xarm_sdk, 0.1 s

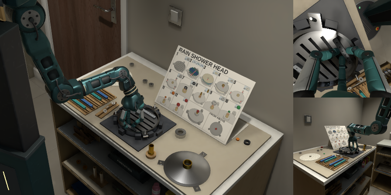R 326 -257 48, -17 5 -98, -14 99 7, 17, tips 0 -16 151, 17 10 153, -13 7 151. Base. Camera -820 -784 1171, 74 29 -61, 39 -92 3
arm.set_servo_cartesian([326.3, -257.4, 48.1, 175.8, -9.3, -171.5])
arm.set_gripper_position(98)
arm.move_thumb(0.0, -16.0, 151.3)
arm.move_index(17.1, 9.9, 152.8)
arm.move_middle(-12.8, 7.4, 151.3)
base.move(0.0, 0.0, 0.0)

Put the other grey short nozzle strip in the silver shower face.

arm.set_servo_cartesian([326.4, -256.8, 56.7, 175.8, -9.3, -171.5])
arm.set_gripper_position(158)
arm.move_thumb(0.0, -22.1, 152.3)
arm.move_index(18.9, 10.7, 152.9)
arm.move_middle(-19.5, 11.5, 152.4)
